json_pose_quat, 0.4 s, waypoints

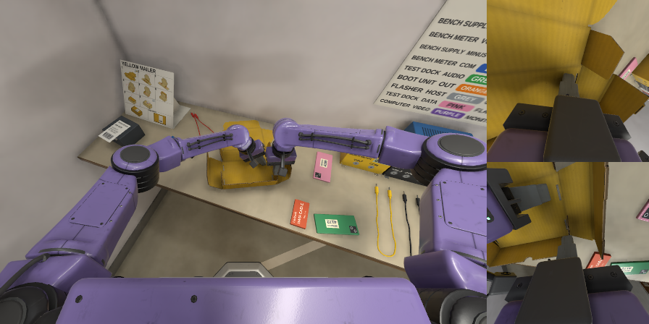R 492 -126 77, -1 0 -100, 8 -100 0, 0. L 574 -85 17, 5 -52 -85, 7 -85 52, 0. Base. Head 0 56. Camera 119 1 688, 56 0 -83, 0 -100 0
{"right": {"position": [0.492, -0.126, 0.077], "rotation": [0.002, -0.999, -0.038, 0.003], "gripper": 0.000}, "left": {"position": [0.574, -0.085, 0.017], "rotation": [0.270, 0.962, 0.040, 0.014], "gripper": 0.000}, "base": [0.000, 0.000, 0.000], "head": [-0.001, 0.978]}

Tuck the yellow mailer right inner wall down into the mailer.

{"right": {"position": [0.529, -0.125, 0.103], "rotation": [0.001, -0.999, -0.038, -0.009]}, "left": {"position": [0.572, -0.085, 0.014], "rotation": [0.268, 0.963, 0.039, 0.011]}, "head": [-0.003, 0.977]}
